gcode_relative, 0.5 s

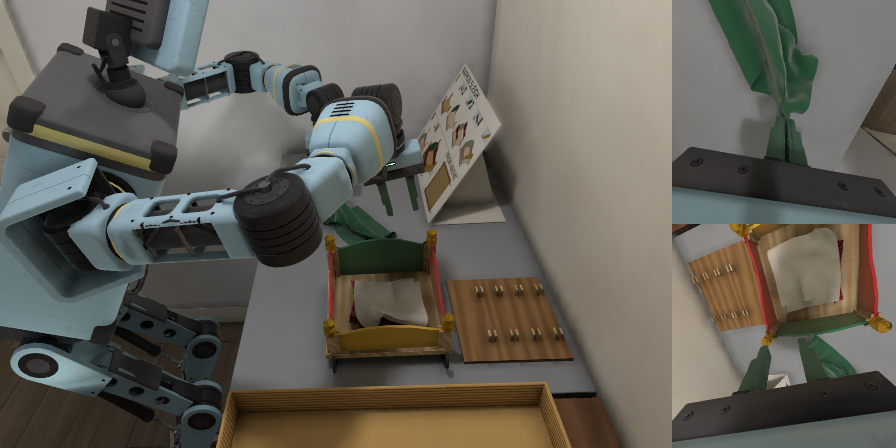R 599 -182 981, 20 -5 -98, -95 21 -21, 38. L 525 190 853, -1 0 -100, -98 22 1, 2. Base. Camera 351 -964 1527, 12 81 -58, 98 -20 -7

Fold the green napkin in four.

T2 G91 G1 X2.4 Y-20.5 Z44.9 A-0.1 B-1.9 C0.0 S0.8
